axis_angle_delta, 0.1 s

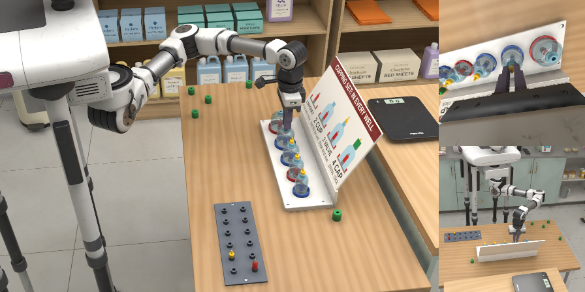R 731 -50 97, 0 0 -100, 22 98 0, 11. Base. Camera 163 -1193 991, 24 76 -61, 95 -31 -2

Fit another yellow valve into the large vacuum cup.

position: 0.0 0.0 0.0; gripper: 2.2
